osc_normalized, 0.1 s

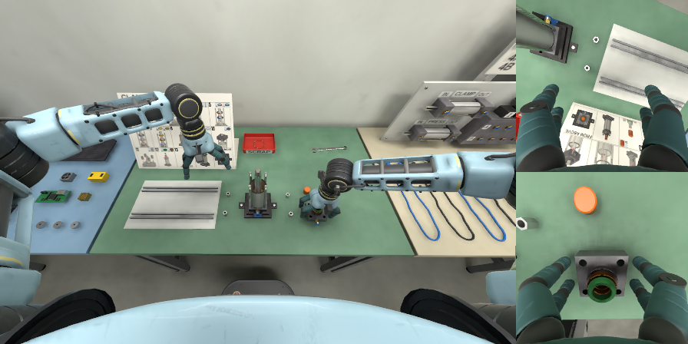R 382 -207 29, 0 0 -100, -2 -100 0, 83, tips 19 -50 131, 19 50 131, -19 50 131, -19 -50 131. L 474 165 164, -8 -2 -100, -29 96 0, 112, tips 19 66 131, 19 -67 131, -19 -67 131, -19 66 131. Base. Head 0 54. Camera 127 0 621, 58 0 -81, 0 -100 0

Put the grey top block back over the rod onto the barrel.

[0.000, 0.000, 0.000, 0.000, 0.000, 0.000, -0.50, 0.000, 0.000, 0.000, 0.000, 0.000, 0.000, 0.000, 0.000, 0.000, 0.000, 0.000, 0.000, 0.000, 0.000, 0.000, 0.000, 0.000, 0.000, -1.00, 0.000, 0.000, 0.000, 0.000, 0.000, 0.000, 0.000, 0.000, 0.000, 0.000, 0.000, 0.000, 0.000, 0.000, 0.000, 0.000, 0.000]
